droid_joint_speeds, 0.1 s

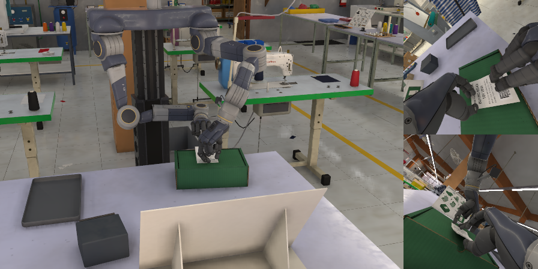R joints -22 30 -64 71 -60 -99 94, 488 62 107, 72 -25 -64, 61 -21 76, 22, tips 14 27 124, 24 64 125, 7 64 125, -10 41 62, -21 39 56. L joints 17 83 -102 51 119 -60 -64, 580 49 96, 0 14 -99, -3 99 14, 20, tips 15 -29 124, 23 -63 125, 6 -64 125, -10 -40 66, -21 -39 60. Torso joints 701. Base. Camera 1885 -482 732, -87 33 -36, 35 94 0

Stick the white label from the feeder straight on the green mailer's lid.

[0.52, -0.20, -0.43, 0.52, -0.12, 0.08, -0.20, 0.71, 0.000, 0.000, 0.000, 0.000, 0.000, 0.000, 0.000, 0.000, 0.000, 0.000, 0.000, 0.000, 0.000, 0.000, 0.000, 0.00, 0.01, 0.00, 0.00, 0.00, -0.01, 0.01, 0.79, 0.000, 0.000, 0.000, 0.009, -0.002, 0.007, 0.000, 0.000, 0.000, 0.000, 0.000, 0.000, 0.000, 0.000, 0.000, -0.008, 0.000, 0.000, 0.00]
